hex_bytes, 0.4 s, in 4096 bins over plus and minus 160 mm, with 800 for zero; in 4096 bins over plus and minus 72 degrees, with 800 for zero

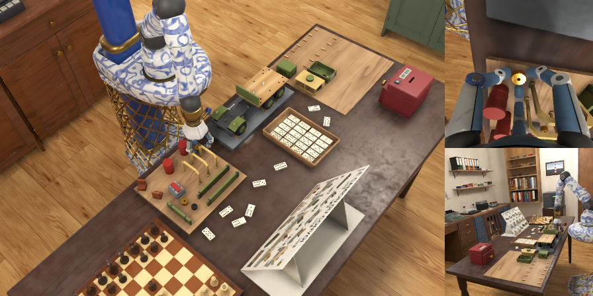R -180 1367 1025, 0 100 0, 48 0 -88, 33, tips 0 -24 147, 21 12 146, -21 12 147. Base. Camera 1398, -5 80 60, 100 6 0

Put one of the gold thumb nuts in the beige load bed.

800800800800800800E0C8008498007C97E48018437DA801800800800
